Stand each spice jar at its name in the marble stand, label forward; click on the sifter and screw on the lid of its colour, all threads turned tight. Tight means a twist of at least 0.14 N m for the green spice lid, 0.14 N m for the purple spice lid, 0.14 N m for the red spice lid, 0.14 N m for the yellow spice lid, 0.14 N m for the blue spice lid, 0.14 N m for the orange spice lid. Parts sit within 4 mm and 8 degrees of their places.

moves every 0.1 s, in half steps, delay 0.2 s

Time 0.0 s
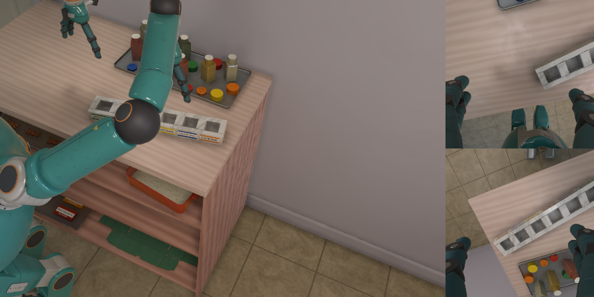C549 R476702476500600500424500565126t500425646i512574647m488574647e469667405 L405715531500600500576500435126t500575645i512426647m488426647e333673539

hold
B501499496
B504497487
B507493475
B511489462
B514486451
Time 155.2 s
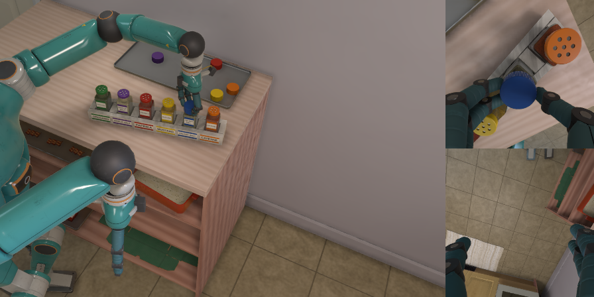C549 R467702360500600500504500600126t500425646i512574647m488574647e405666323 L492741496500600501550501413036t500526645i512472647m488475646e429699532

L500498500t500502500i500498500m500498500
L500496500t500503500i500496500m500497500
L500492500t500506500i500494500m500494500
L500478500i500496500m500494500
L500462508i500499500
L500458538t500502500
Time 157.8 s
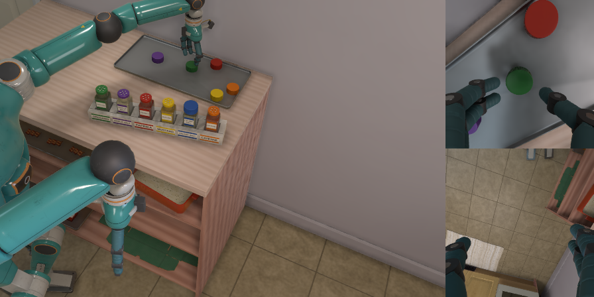C549 R466702360500600500504500600126t500425646i512574647m488574647e405666323 L489754575499600499550500413051t500534646i512466647m488467647e424706541

L500536500
L501520499
L500506500
hold
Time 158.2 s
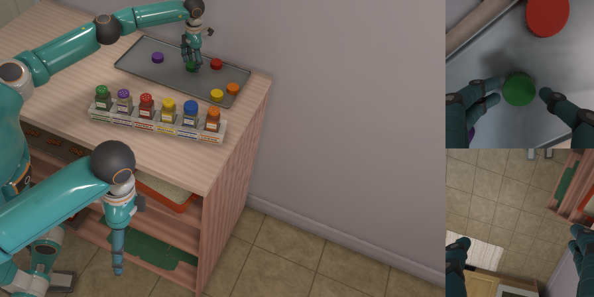C549 R467702360500600500504500600126t500425646i512574647m488574647e405666323 L489762575499600500550500413051t500534646i512466647m488467647e422710543

hold
Lt500496500i500505500m500504500
Lt500495500m500505500
Lt500495500i500505500m500505500
Lt500495500i500506500m500505500
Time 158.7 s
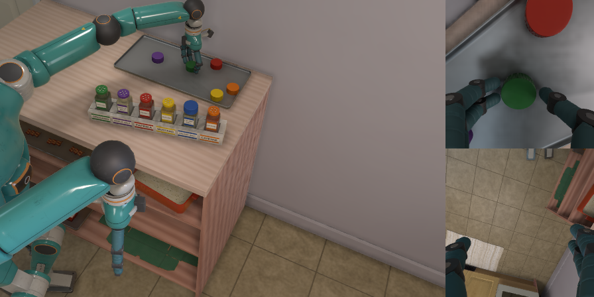C549 R466702360500600500504500600126t500425646i512574647m488574647e405666323 L489763575499600500550500413050t500534646i512467647m488467647e422711544

Lt500495500i500506500m500505500
Lt500499500i500506500m500501500
Lt500493498i500505498m500505499
Lt500485495i500510496m500510497
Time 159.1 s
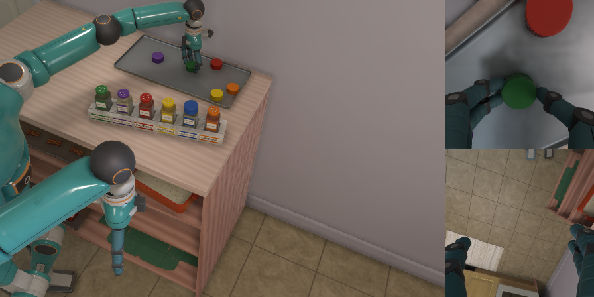C549 R466702360500600500504500600126t500425646i512574647m488574647e405666323 L489763575499600500550500413039t500529646i512473647m488472647e422711544

Lt500481494i500512496m500512497
Lt500486496i500510498m500510498
Lt500486496i500511497m500511497
Lt500486496i500512497
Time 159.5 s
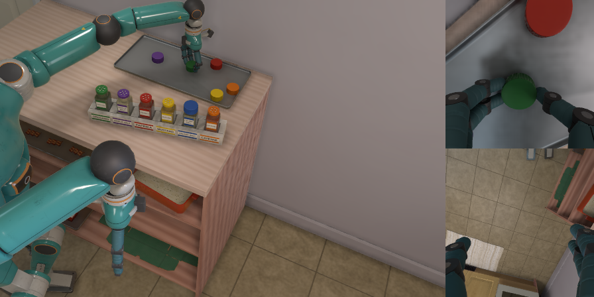C549 R467702360500600500504500600126t500425646i512574647m488574647e405666323 L489763575499600500550500413037t500527645i512474646m488473646e422711544

Lt500485496
L499498499500498500500m500512497
L491484489500486500500t500484495i500513497
L477468478500472500500
Re500500500 L459462465500454500500t500483495m500513497e434466548
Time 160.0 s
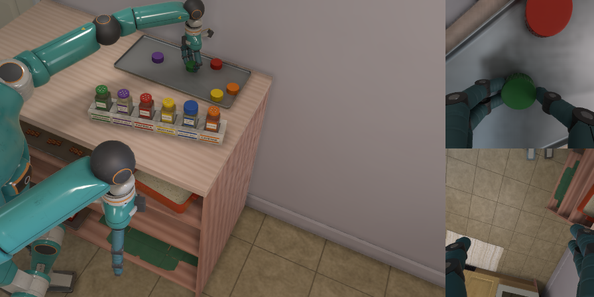C549 R467702360500600500504500600126t500425646i512574647m488574647e405666323 L489763574499600500550500414036t500527645i512474646m488473646e422710544

L447464454499440499500t500482494i500514496m500514496e425462548
L441464446499430499500t500481494i500515496
L433462437499420501500m500515496
L428462433499412501500
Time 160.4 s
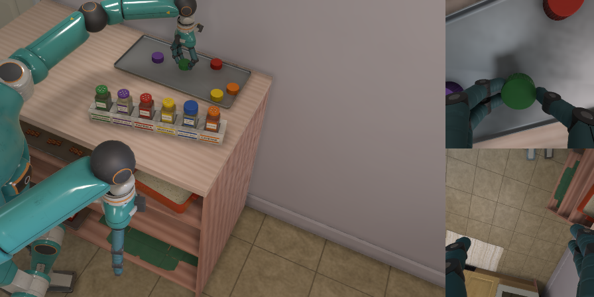C549 R466702360500600500504500600126t500425646i512574647m488574647e405666323 L481755567500600501575500434036t500527645i512474647m488473646e408704553

L425462431497410500500
L425464431497410500500
L422464428499406501500
L421464427499406501500
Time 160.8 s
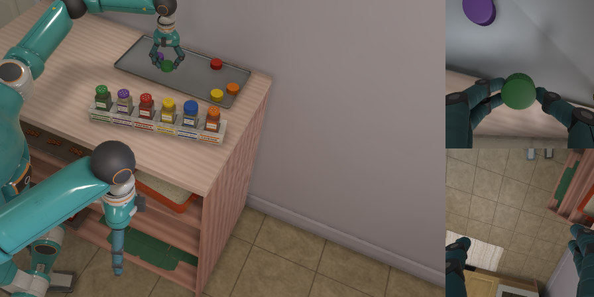C549 R467702360500600500504500600126t500425646i512574647m488574647e405666323 L466747553500600501600500492036t500527645i512474647m488473646e392698559

L422462425497404500500
L421462427497404500500
L422466428499404501500
L424468429499406501500
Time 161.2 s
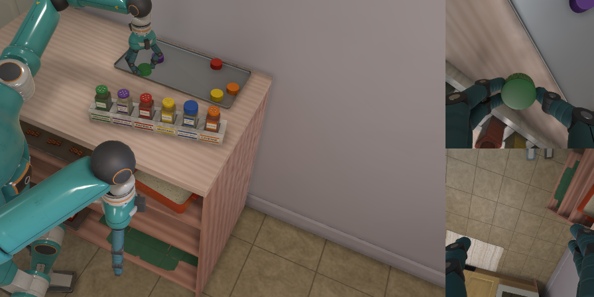C549 R467702360500600500504500600126t500425646i512574647m488574647e405666323 L449739537501600502581498559036t500527645i512474647m488473646e380694562

L427470429497408500500
L427476429497408500500
L430486435497414503500
L449500452497436503500
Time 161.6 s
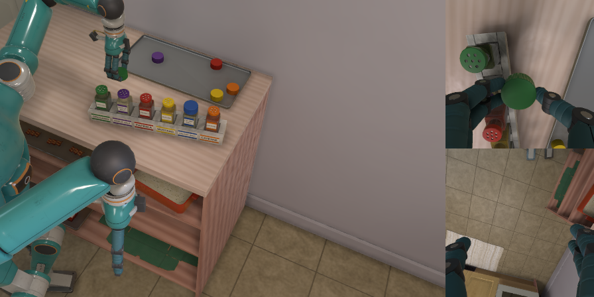C549 R467702360500600500504500600126t500425646i512574647m488574647e405666323 L432732521501600502522497597036t500527645i512474647m488473646e373692562

L471510470499462501500
L488508486497482500500
hold
L500500500499500501500
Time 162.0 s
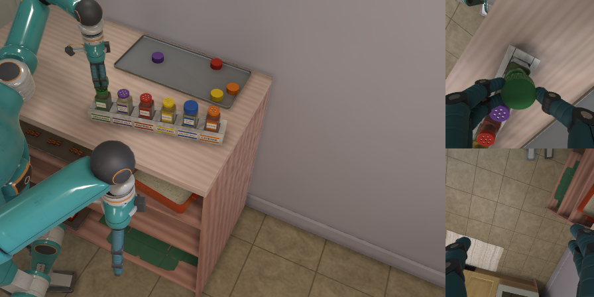C549 R466702360500600500504500600126t500425646i512574647m488574647e405666323 L421732510501600502474498597036t500527645i512474647m488473646e371691562

L501500499
hold
hold
L500502500500490500500
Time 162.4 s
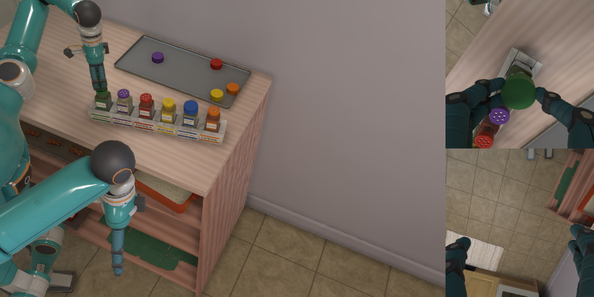C549 R466702360500600500504500600126t500425646i512574647m488574647e405666323 L420732510500600501472499596036t500527645i512474647m488473646e370691562

L501506499500480500500
L503510500500474500500
L503516500500472500500
L500522500500480500500
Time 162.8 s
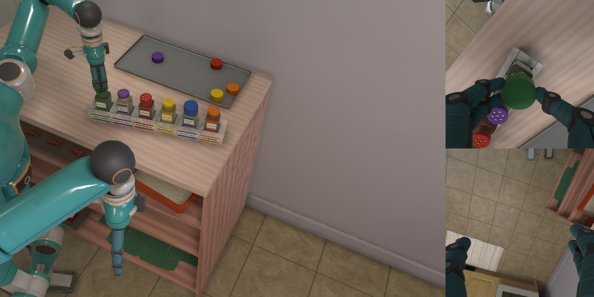C549 R466702360500600500504500600126t500425646i512574647m488574647e405666323 L421733510500600501465499594036t500527645i512474647m488473646e371691562

L500526500
L500522500
L500514500
L500506500
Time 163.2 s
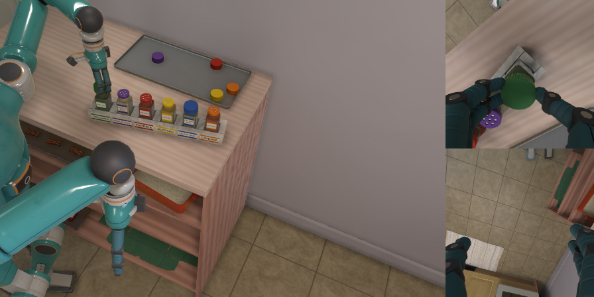C549 R466702360500600500504500600126t500425646i512574647m488574647e405666323 L421737510500600501452499588036t500527645i512474647m488473646e369691562

hold
hold
L500504500500528500500
L500504500500560500500
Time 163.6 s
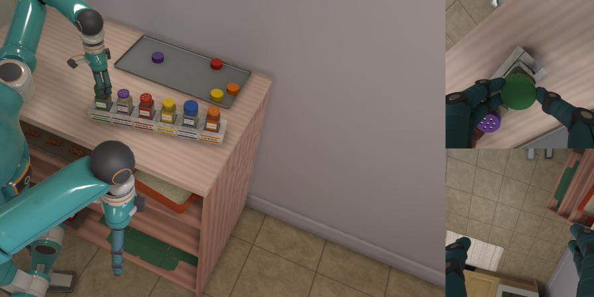C549 R466702360500600500504500600126t500425646i512574647m488574647e405666323 L421739510500600501452499588036t500527645i512474646m488474646e369691562

L500504500500584500500
L501504499500602500500
L501504499500610500500
L500504500500612500500
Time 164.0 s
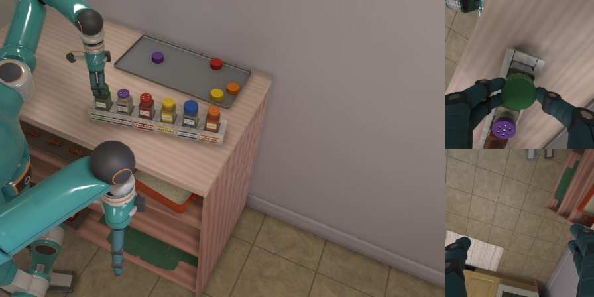C549 R466702360500600500504500600126t500425646i512574647m488574647e405667323 L421739510501600501498499600036t500527645i512474646m488474646e369691562

L500504500500612500500
L501504499500612500500
L501504499501612499500e510508501
L500504500501612499500
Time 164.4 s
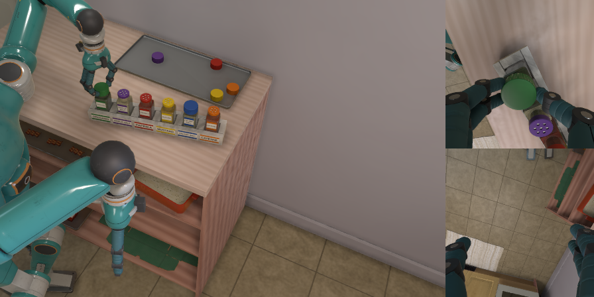C549 R466702360500600500504500600126t500425646i512574647m488574647e405666323 L421739510501600501573499569036t500527645i512474646m488474646e369691562

L500504500500612500500
L500504500501612501500
L500504500501610499500
L500504500501612499500
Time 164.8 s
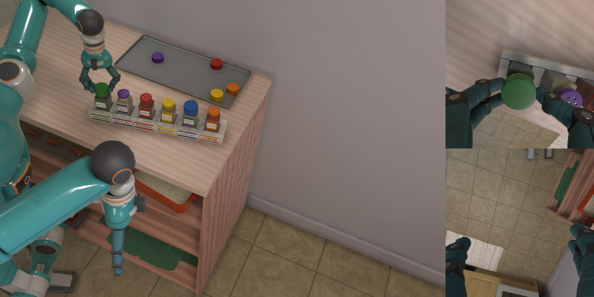C549 R466702360500600500504500600126t500425646i512574647m488574647e405666323 L421739510500600501600500492036t500527645i512474646m488474646e369692562

L499504499500612500500
L499504499500612500500
L500504500500612500500e503508503
L500504500500612500500
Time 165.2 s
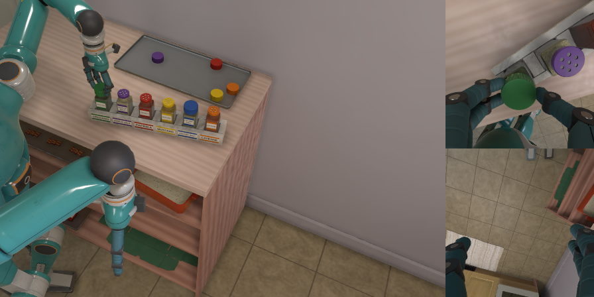C549 R466702360500600500504500600126t500425646i512574647m488574647e405666323 L421739509500600501561500421036t500527645i512474646m488474646e370692562

L500504500500612500500
L499504501500612500500
L499504501500612500500
L500504500500612500500
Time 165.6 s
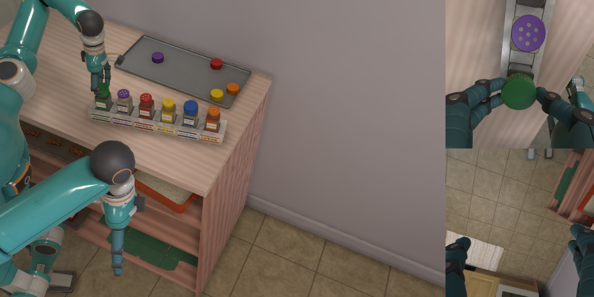C549 R466702360500600500504500600126t500425646i512574647m488574647e405666323 L421739509500600501483501401036t500527645i512474646m488474646e371693562

L500504500500612500500
L500504500500612500500
L500504500500612500500e501506501
L500504500500612500500
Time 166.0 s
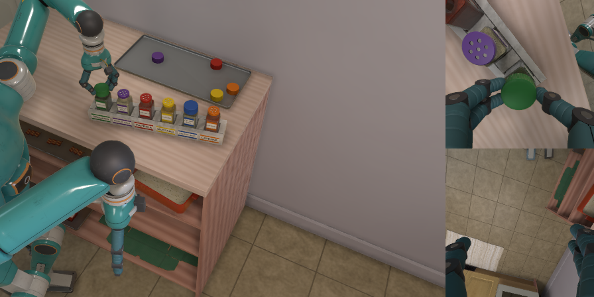C549 R466702360500600500504500600126t500425646i512574647m488574647e405666323 L421739509501600501415501447036t500527645i512474646m488474646e370693562

L500504500500612500500
L500504500499608501500
L500504500500594503500
L500504500501570501500
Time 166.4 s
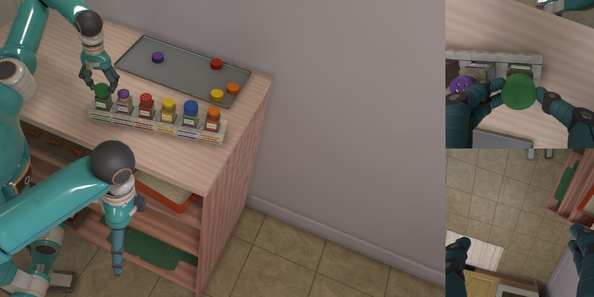C549 R466702360500600500504500600126t500425646i512574647m488574647e405667323 L421739510501600501404501527036t500527645i512474646m488474646e370694562

L500504500500540500500
hold
L500504500500504500500
hold
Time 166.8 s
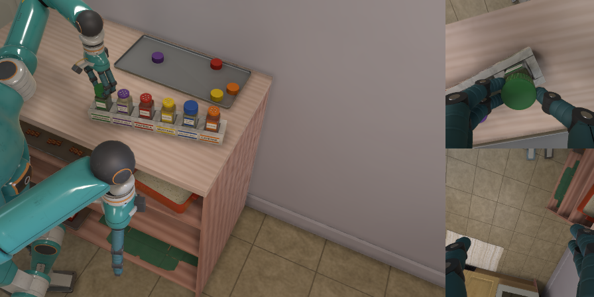C549 R466702360500600500504500600126t500425646i512574647m488574647e405667323 L421739510501600501424500565036t500527645i512474646m488474646e370693562

L500500500500500500500
hold
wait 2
L500502500500506500500t500484495i500513496m500513496
L500504500t500493498i500506499m500505499
